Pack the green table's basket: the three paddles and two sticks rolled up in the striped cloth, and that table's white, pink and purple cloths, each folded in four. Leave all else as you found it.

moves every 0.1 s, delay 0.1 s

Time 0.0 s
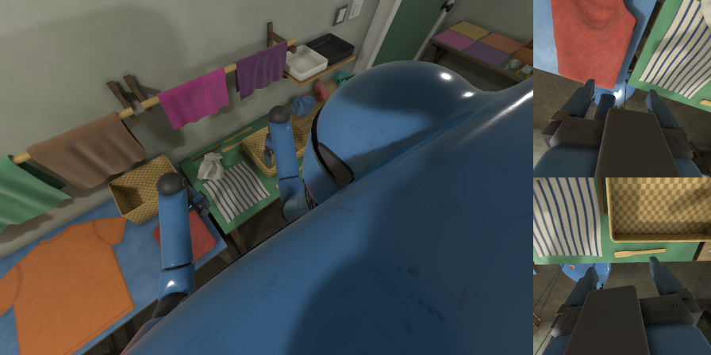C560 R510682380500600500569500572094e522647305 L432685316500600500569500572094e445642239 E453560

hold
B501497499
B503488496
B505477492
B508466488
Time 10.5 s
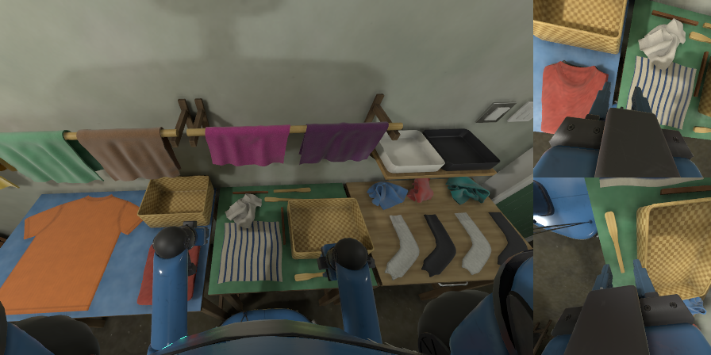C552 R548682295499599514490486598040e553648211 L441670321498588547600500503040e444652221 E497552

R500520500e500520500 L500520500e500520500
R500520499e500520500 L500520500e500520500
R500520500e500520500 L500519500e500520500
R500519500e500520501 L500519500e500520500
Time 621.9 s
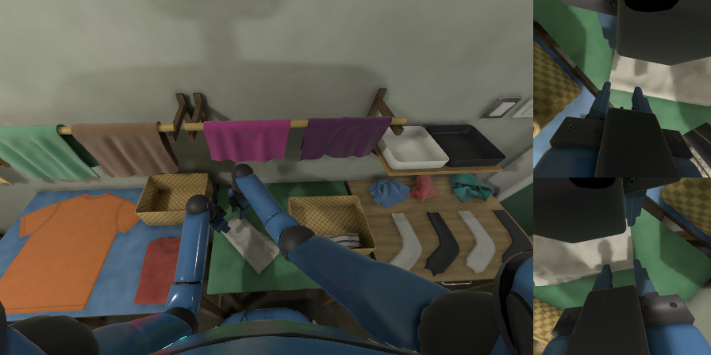C552 R469697354484597484430500571040e519630296 L455697340516597516570500429041e444653252 E497552

hold
R500499500500500500500 L500500500
R501500501 L500501500
R505502505 L500506500
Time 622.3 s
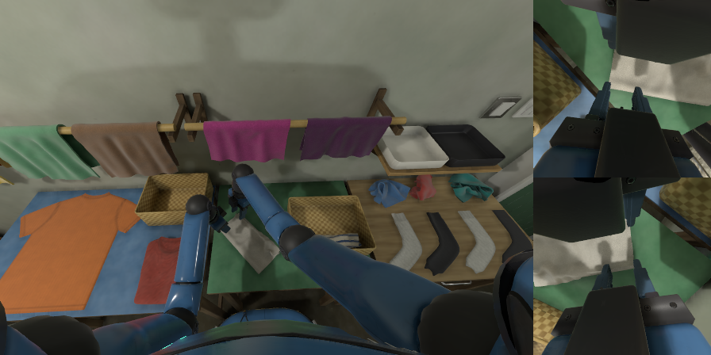C552 R469697354484597484430500571040e519630296 L455697340516597516570500429041e443653252 E497552

R510504509 L500511499
R511506510 L500514499
R509507508 L500514500
R505507504 L500512500
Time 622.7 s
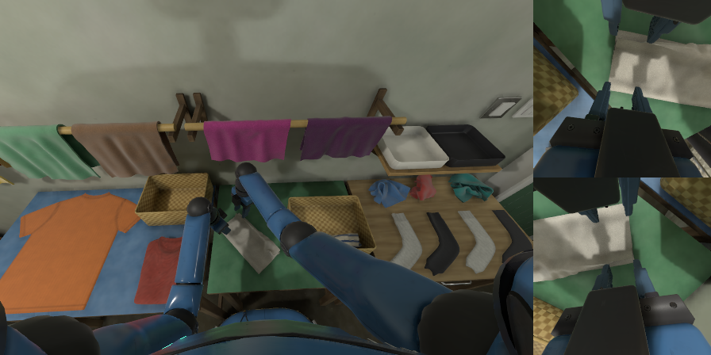C552 R471699357484597484430500571040e520628298 L455701340516597516570500429041e444653252 E497552

R501508501 L500509499
R499508499 L499507499
R497507497 L500505500
R496506496 L500504500
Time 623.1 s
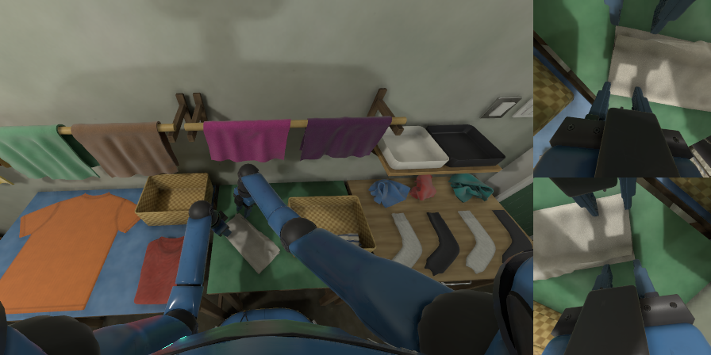C552 R473703358484597484430500571040e520627300 L455706340516597516570500429041e443653251 E497552

R496504496 L500503500
R495502494 L500502500
R494502493 L500501500
R494502493 L500501499
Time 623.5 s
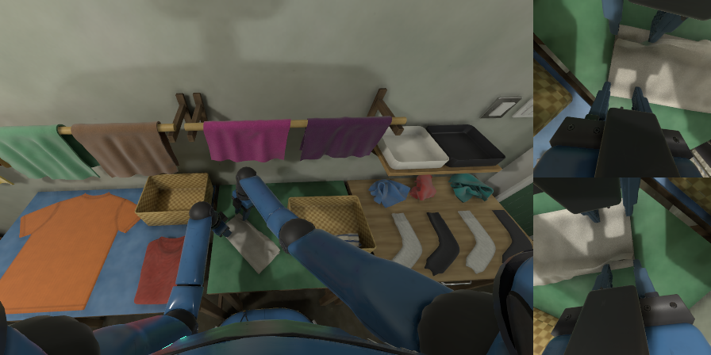C552 R471705356484597484430500571040e519627299 L454708340516597516570500429041e443653251 E497552

R494502494 L500501499
R494503495
R495503495
R496503496 L500501500
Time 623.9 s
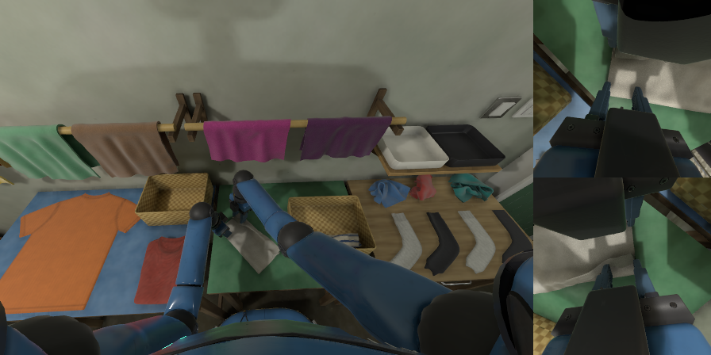C552 R468706354484597484430500571040e518628297 L454708340516597516570500429041e443653251 E497552

R498504497
hold
hold
R500501500
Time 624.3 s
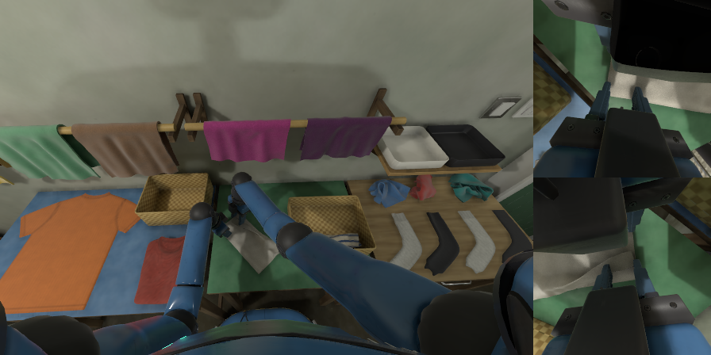C552 R467707353484597484430500571040e517628297 L454708340516597516570500429041e443653251 E497552

hold
hold
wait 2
R500499500
hold
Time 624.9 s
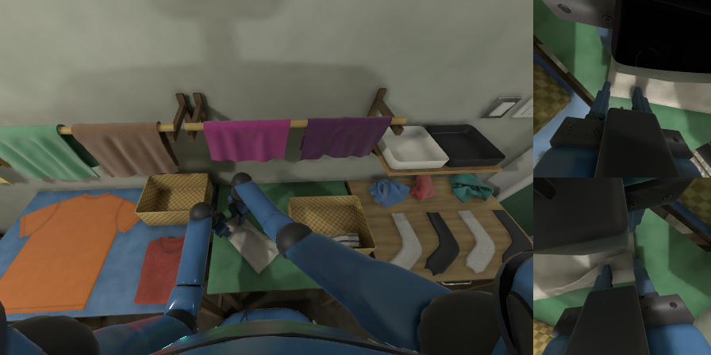C552 R467707353484597484430500571040e517628297 L454708340516597516570500429041e443653251 E497552

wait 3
R500501499 L501501500
L501502501
L500502501
R500501500 L500503500
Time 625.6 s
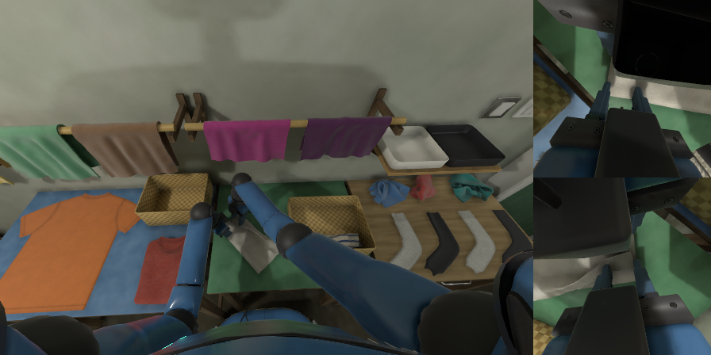C552 R467707352484597484430500571040e517628297 L455709341516597516570500429040e443653251 E497552

hold
R500501501
R501501503
R502501504
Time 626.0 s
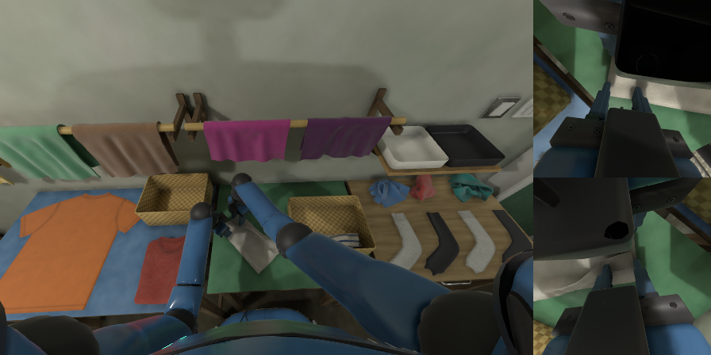C552 R467708353484597484430500571040e517628297 L455709341516597516570500429040e443653252 E497552

R503501504
R503502503
R503502503
R503502503
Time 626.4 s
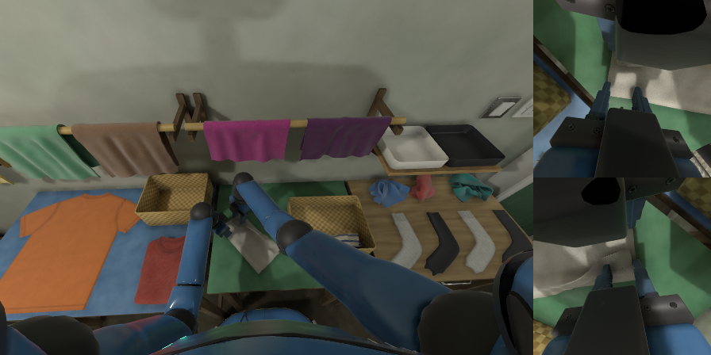C552 R468708354484597484430500571040e517627299 L455709341516597516570500429040e443653252 E497552

R503503503
R503503503
R503503502501500499500
hold
